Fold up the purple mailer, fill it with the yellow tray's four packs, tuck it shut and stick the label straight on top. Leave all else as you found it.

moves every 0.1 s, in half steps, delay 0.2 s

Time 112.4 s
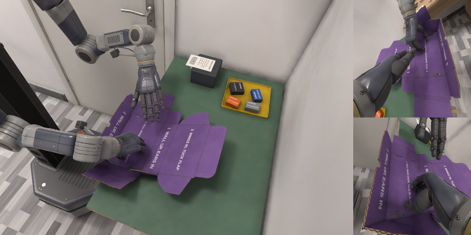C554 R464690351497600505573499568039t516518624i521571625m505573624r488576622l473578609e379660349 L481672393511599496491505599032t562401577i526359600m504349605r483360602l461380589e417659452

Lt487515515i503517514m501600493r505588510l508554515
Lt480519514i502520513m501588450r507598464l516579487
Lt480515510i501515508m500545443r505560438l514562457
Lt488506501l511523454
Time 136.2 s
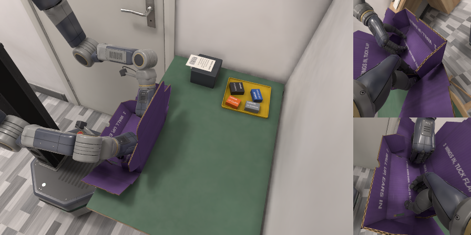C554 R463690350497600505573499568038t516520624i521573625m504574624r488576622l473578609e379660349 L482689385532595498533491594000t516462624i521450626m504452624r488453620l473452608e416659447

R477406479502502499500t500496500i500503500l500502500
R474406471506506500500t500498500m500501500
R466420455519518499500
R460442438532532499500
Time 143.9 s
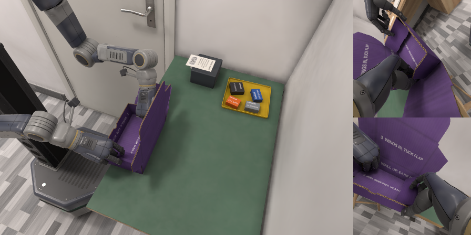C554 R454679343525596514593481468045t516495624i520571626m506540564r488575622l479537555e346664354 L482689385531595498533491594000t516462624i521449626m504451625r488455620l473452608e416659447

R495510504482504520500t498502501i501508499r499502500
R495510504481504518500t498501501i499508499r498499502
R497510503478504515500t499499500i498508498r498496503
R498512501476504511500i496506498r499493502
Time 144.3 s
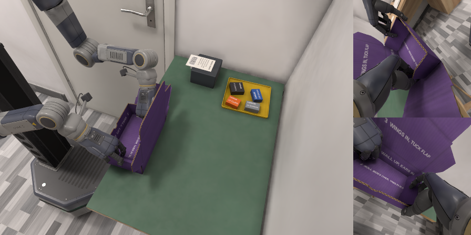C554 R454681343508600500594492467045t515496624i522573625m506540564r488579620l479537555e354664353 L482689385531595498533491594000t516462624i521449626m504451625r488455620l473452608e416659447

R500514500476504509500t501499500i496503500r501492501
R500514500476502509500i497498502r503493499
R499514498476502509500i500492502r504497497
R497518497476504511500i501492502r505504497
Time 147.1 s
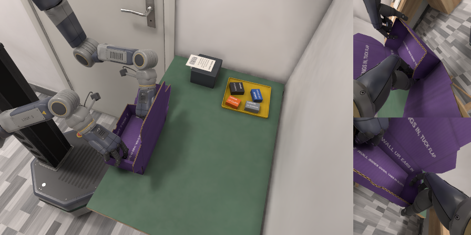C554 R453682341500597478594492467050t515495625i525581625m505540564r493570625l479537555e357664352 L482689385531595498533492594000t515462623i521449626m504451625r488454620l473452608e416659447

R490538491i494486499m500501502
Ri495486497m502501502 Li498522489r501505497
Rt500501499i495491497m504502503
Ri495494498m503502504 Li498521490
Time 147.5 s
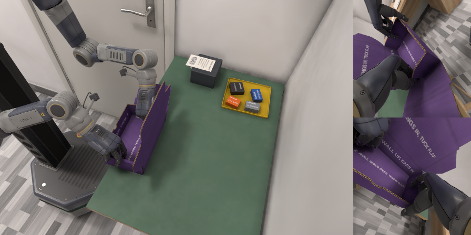C554 R454682342504598480594490468048t515495625i522576627m504540563r492569625l479537555e355664353 L482689385532595497533492594000t515462623i521449626m504450625r488454620l473452608e416659447

Rt501502500i496496498m503502505
Rt500499500i497497498m501502505
R489530489499504513500i499498498m500502504
R490526491497504514500i500496498m498502504
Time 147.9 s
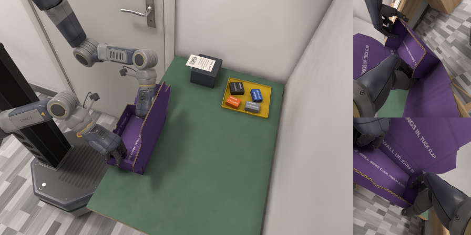C554 R454683342504598479594490468046t515496624i519575626m507540564r490569625l479537555e355664353 L482689385531595497533492594000t515462623i521449626m504450625r488454620l473452608e416659447

R493522492496504512500i501495499m497502503
R493516494496504512500i501492499m497501501
R495512498495502510500i500490500m498501500
R496510500495502508500i498492501m500500498
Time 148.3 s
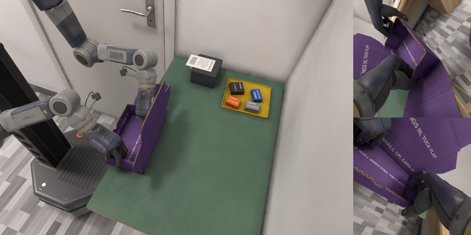C554 R453683342501597475594491467048t515495624i521576624m505541565r491571626l479537555e356664352 L482689385531595498533492594000t515462623i521449626m504450625r488454620l473452608e416659447

R496508500491500510500t500500501i496492501m502499498
R496510501486500509500i495495501m504498497
R496516501486498507500i495498499m504498497
R494520500484498508500t501502500i495500498m504498498
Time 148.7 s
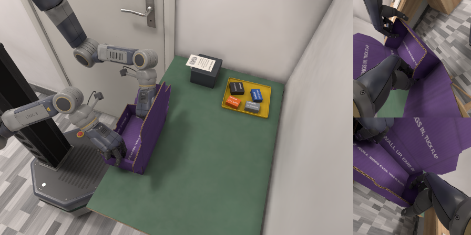C554 R453682342497595470594493467046t515494624i522571626m504541564r492570625l479537555e359664352 L482689385531595498533491594000t515462623i521449626m504450625r488454620l473452608e416660447

R494522500483498511500t502505500i496507498m502499500
R494524496481496511500t502506499i497508498m499501502
R493524492479494512500t502505499i498509498m496503504
R492522490479494512500t500499500i499510500m496504505
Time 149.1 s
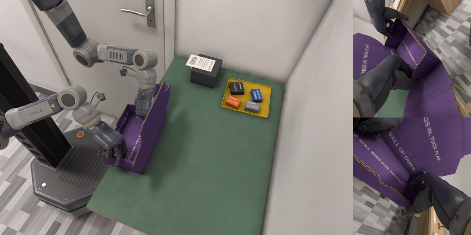C554 R453683341494591460595493469044t515496624i520572625m509539562r490570626l479537555e360664352 L482689385531595498533491594000t515462623i521449626m504450625r488454620l473452608e416659447

R491522488481496511500t499496501i498505502m497504505
R493520488485496510500i497496502m498503504
Rt499498500i495492501m499500499
Ri495492501m501498497
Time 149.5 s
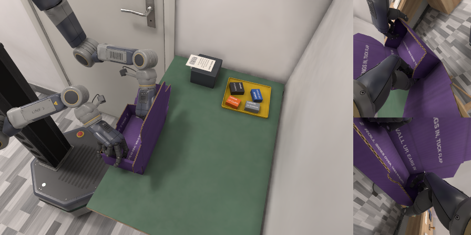C554 R452683341493585448596492474046t516497624i523574622m504542567r489571626l479537555e359664352 L482689385531595498533492594000t515462623i521449626m504450625r488454620l473452608e416659447

Ri495492501m502497496
Ri495492501
R489522489t499500500
R490520491501506508500i495492501
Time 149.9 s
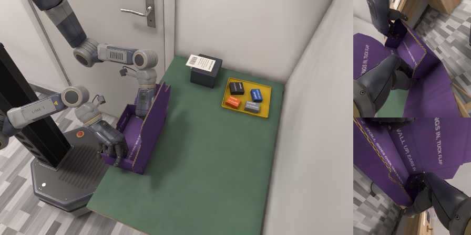C554 R453683340494585447597491475046t515495624i523571623m505541565r489568626l479537555e359664352 L482689385531595498533492594000t515462623i521449626m504450625r488454620l473452608e416659447

R493514492510508505500i495494501
R493512494516510503500i495498501
R493512494513510501500t501500500i495502501
Ri495506500
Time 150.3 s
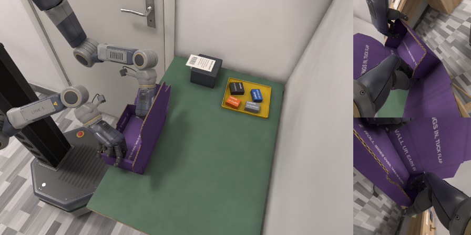C554 R453683341494588452596492473045t514495624i522570626m505541564r489569626l479537555e359664352 L482689385531595498533492594000t515462623i521449626m504450625r488454620l473452608e416659447

Ri494509498
R500500500500500500500i494508498m501499499 L500500500500500500500
Ri495508498 Lt499473488r501504497
R499502498i496507499m501499499 Li497522489
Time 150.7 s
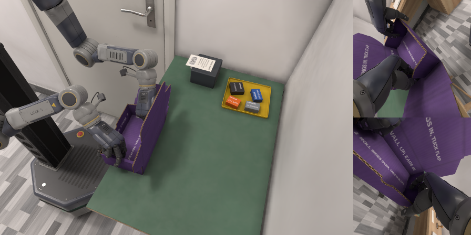C554 R453683341494591459595493469046t515495624i521572626m505541564r490571626l479537555e360664352 L482689385531595498533492594000t515462623i521449626m504450625r488454620l473452608e416659447

Ri497506500
Ri498503502
Ri499497502m499500501 Li497520490r501503498
R495506498i500493501m499501501 L496504500
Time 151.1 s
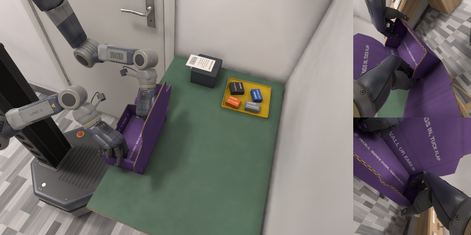C554 R453683341494592460595492469048t515495624i520575624m506540563r491570626l479537555e359664352 L482689385531595498533492594000t515462624i522449626m504451625r488454619l473452608e416660447

R492512496501504504500i500493501 L494512500503502501500
R490514495506506504500i499495501m499501501 L493516503503502503500i497522489r500503498
R491508493511504502500i498497501m500501501 L494516502
R491504493517502500500i498499499 Li498521490r500502498
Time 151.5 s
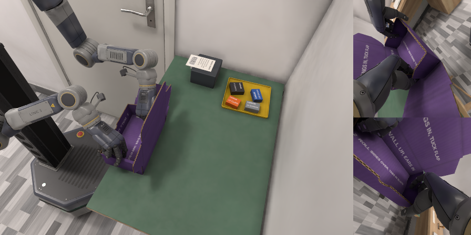C554 R453683341494592461594492468046t515495624i522572626m505540564r491569625l479537555e359664352 L482689385532595498533491594000t515462624i521449626m504451625r489454619l473452608e416660447

R492500490520500497500i498503498m502501500
R492500490518500496500i498508498
R493506492510502498500i500508498m503500500 Li498521490r500501499
R495514491i501507498m502499500
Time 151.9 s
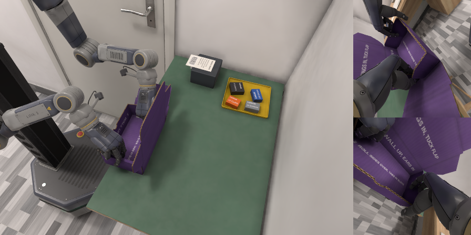C554 R453682341496596472594494467046t515495624i520572626m505541564r492570625l479537555e359664352 L482689385531595498533492594000t515462624i521450626m504451625r488454619l473452608e416659447

R495520491503502501500i503502500m501498500
R493524492504502500500i503497502m498498500
R491528493i501494501m497500500
R491532493i499495501m496501501
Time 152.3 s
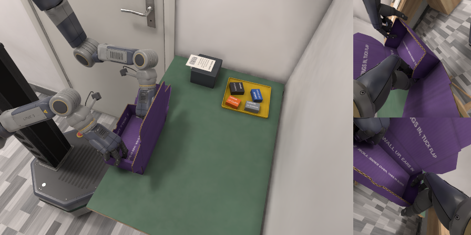C554 R453682341498597476594493467050t515495624i521580624m507540564r493569625l479537555e357664352 L482689385531595498533492594000t515462624i521450626m504451625r488453619l473452608e416659447

R491536493504502505500m497503501
R490540495m498504501 Lt500472487r501500500
R490544495505502507500m501504502
R490548495505502509500m503503504
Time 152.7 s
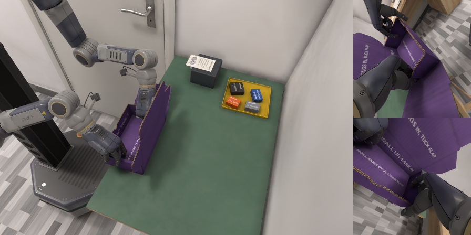C554 R453682341501597477594491467047t515495624i522574625m503540563r494568625l479537555e356664352 L482689385531595498533492594000t515462624i521450626m504451625r488453619l473452608e416659447

Rm503502506
Rm503500507
Rm503499507
Rm501499507
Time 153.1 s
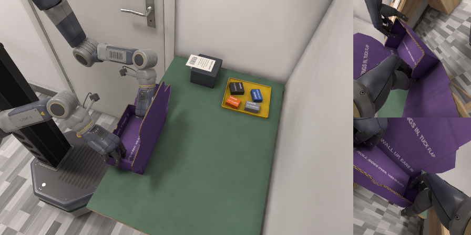C554 R453682341503597477594489467048t515495624i521574626m506542563r494569625l479537555e355664352 L482689385531595497533492594000t515462624i521450626m504451625r489453619l473452608e416659447

R492542490m499500504
R491532493507502514500m496501501
R492522495m496503498
R494512500m496504497
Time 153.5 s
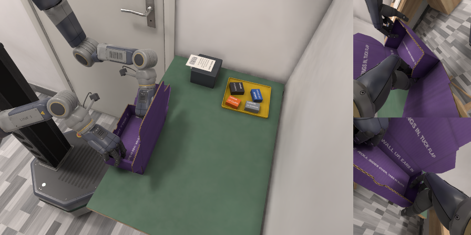C554 R453683341503597477594489467046t515495624i521574626m508538567r493569625l479537555e355664352 L482689385531595497533492594000t515462624i521450626m504451625r489453619l473452608e416659447

R493500503512500508500m497503496 Li498522489m500503498r499498501
R494484502523500504500m499502495
R497460499528500500500m503499496
R499434498523500498500m504498500
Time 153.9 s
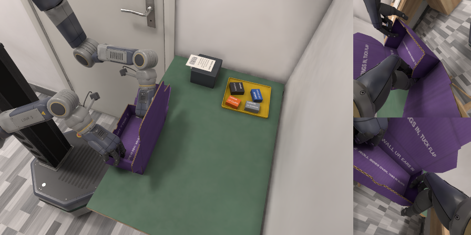C554 R452682342498598481594495466048t515495624i521574626m503542564r494569625l479537555e357664352 L482689385531595498533492594000t515463624i521450626m504451625r489453619l473452608e416660447

R497434499516500498500m502498503
R497462499
hold
hold
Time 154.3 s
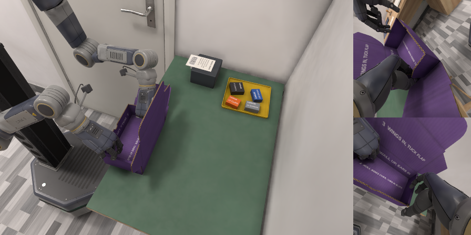C554 R452671342499600498594500466047t515495624i521574626m506541562r494568625l479537555e363663352 L482689385531595498533492594000t515463624i521450626m503451625r488451620l473452608e416660447

hold
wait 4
R510494505496472495500t500507500i500505500m500500529r493512497l501497520
R521488509494444489500t500513500m499535561l498515547
R523486511493434488500t500512500m498541555l492547549
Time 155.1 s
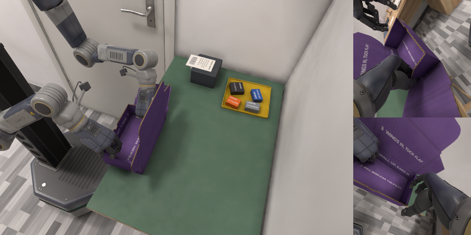C554 R451669342499600499594500466047t515495624i521574626m505541563r494568625l479537555e364663352 L482689385531595498533492594000t515463624i521450625m503451625r488451620l473452608e416660447

R522488513492434490500t500511500m499537527
R522488513492432490500t500501500i500499500m500513504
R521490511492432490500t500506500i499495499m500501500 Lm501502499
R521500511491434493500t500504500i500501500m500501500
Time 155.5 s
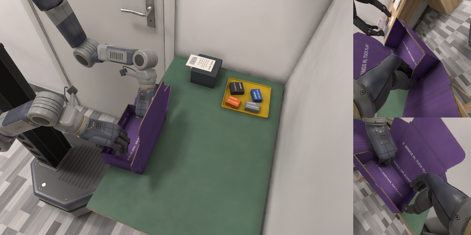C554 R457666344508600495599492512053t515509624i521579626m504576625r487580622l473574609e366663351 L482689385531595498533492594000t515463624i521450625m503451625r488451620l473452608e416660447

R521510511492432496500
R521518511492432501500i500503500
R521522511491432504500
R521524511489432504500
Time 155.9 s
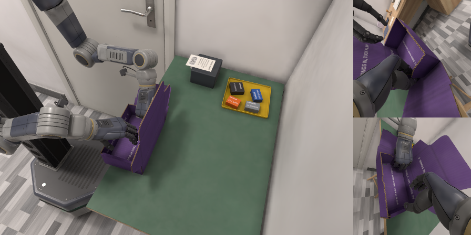C554 R462666347516599495580490560050t515514625i521578625m504579625r487580622l472582609e374661347 L482689385531595498533492594000t515463624i521450626m504451625r488451620l473452608e416660447

R519526510490438502500
R513540506494462500500
R508556499498488501500
R504564499
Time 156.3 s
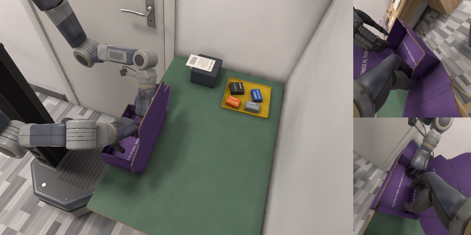C554 R466672350515599496541498591050t515514625i521579625m504579625r487580622l472582609e386656342 L482689385531595498533492594000t515463624i521450625m504451625r488451620l473452608e416660447

R504564499
R504554499
R502542499
R500532500
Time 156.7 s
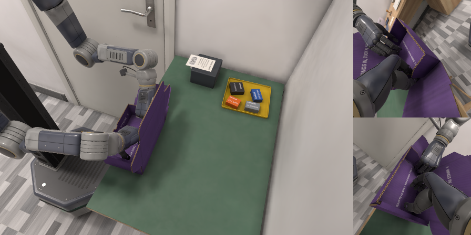C554 R468685349515599496536498593050t515514625i521579625m504579625r487580622l472582609e384657342 L482689385531595498533492594000t515463624i521450625m504451625r488451620l473452608e416660447

R500526500
R497528499t499501500
hold
hold
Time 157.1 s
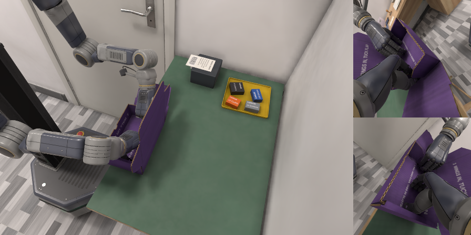C554 R469690349516599495536499593051t516513624i521579625m504579625r487580622l472582609e383657342 L482689385531595498533492594000t515463624i521450626m504451625r488451620l473452608e416659447

Rt499502501i501501501 L497512497t500485495i499511496m500501500
L496508495t500499500i500499500m500500501
Rt499503501 L495504493t500501500i500498500m500498500r500498500l500498500
Rt499503500 L497496493t500502499i500497500m500497499r500497500l500497500
L498482494t501502499i500495500m500495499r500496500l499496500
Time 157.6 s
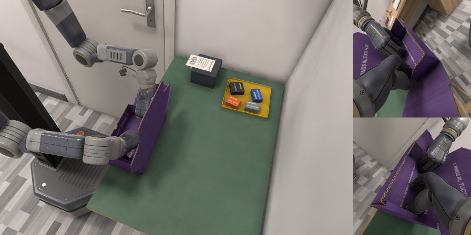C554 R469690350516599495536499593051t515513625i521578625m504579625r487580622l472582609e383657342 L481689385531595498533491594000t514464624i520450625m504451625r488451620l473452608e416659447

L499462496498498501500t501504499i500486500m500490500r500492501l499489501
Rt498503500i500502501 L496442501494490507500i501484501r500492501l500492500
L493428505489482515500t500503500r500493501l500493500
Rt498503500 L491420510481472522500t500500501i501498500l500495500
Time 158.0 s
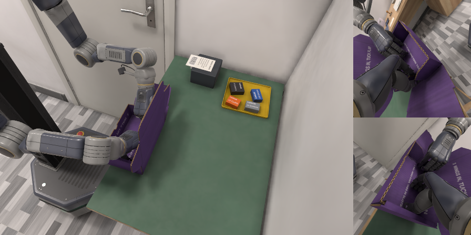C554 R469690349516599495536499593050t516513624i521579625m504579625r487580622l472582609e383657342 L481685384530595498533492594009t515469624i520446626m504445624r488446620l472446609e417659446

Rt498504500 L487420518476464528500i500503499r500498501
L490436531474458533500t500497500
Ri501502500 L497458544471456537500t500496500
L503480552469454537500t500497500
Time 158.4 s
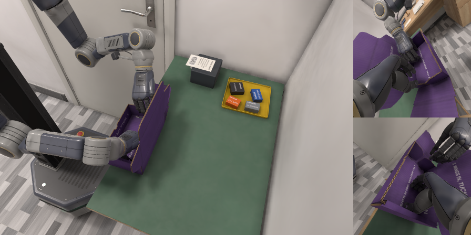C554 R468690349516599496536498593050t515514624i521579626m504579625r487580622l472582609e383657342 L478668386516598490513508599018t515471625i521437626m504439625r488439621l473437609e419659446

L503492559471454537500
L504496562471454537500
L504496562470454535500
L504496561470454535500
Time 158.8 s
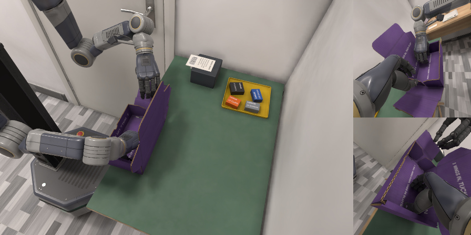C554 R468690349516599495537498593050t515514624i521579625m504579625r487580622l472582609e383657342 L476662396496595470474529592014t515468625i521439625m504439625r488438622l473437609e411661448

L503498559471456537500
L503498559471456537500
L501498559471454537500
Rt497504500 L499498560471454537500
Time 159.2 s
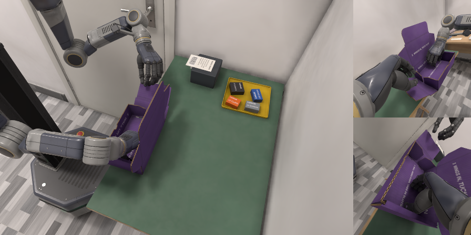C554 R468690349516599495537498593050t515514624i521579625m504579625r487580622l472582609e383657342 L476660409487583445436535568014t515467625i521439625m504439625r488438622l473437609e402663450

L500498556474458533500
L502500533484474519500
Ri501501501 L501500508494492507500
hold
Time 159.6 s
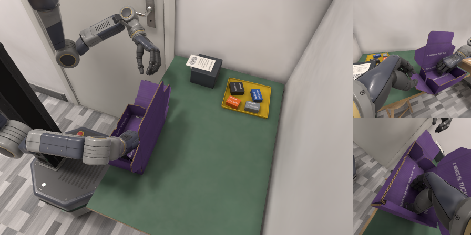C554 R468690349516599495537498593050t515514624i521579625m504579625r487580622l472582609e383657342 L476659422490565425410526534014t515467625i521439625m504439625r488438622l473437609e392664450

L503502497
Rt497505500 Lt500508500i500491500m500509499r500491500l501508499
Lt500525500i500490500m501516492r500490500l504514496
Lt500534500i500490500m501515491r500489500l504513495
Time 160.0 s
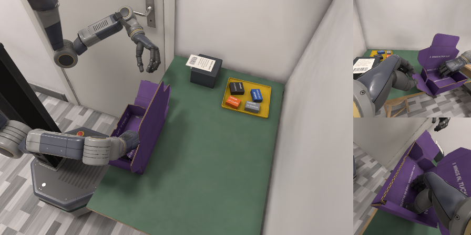C554 R468690349516599496537498593050t515514624i521579626m504579625r487580622l472582609e383657342 L476658423491562422408524530014t515467625i521439625m504439625r488438622l473437609e391664450

Lm500515490r500493500l505512494
Lt500515499i500497500m500513489l505512493
Rt497505500 Lm500512488l504511492
Lm501511487l504510491
